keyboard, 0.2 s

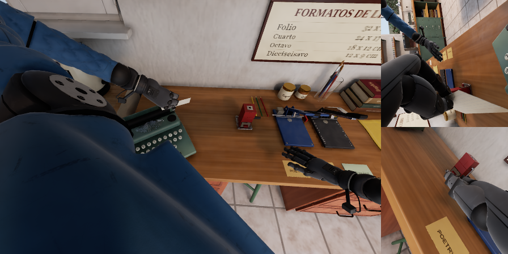R 443 621 229, -10 98 17, -50 -19 84, 28, tips 58 103 74, 33 142 97, 6 153 102, -22 144 97. L -63 441 458, 53 66 53, -70 -2 71, 0, tips 16 -39 123, 24 -49 124, 6 -45 63, -14 -43 56. Camera 1476, 0 80 60, 100 0 0

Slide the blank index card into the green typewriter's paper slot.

R> x1 L> a45 r5 w15 k7 q2 l2
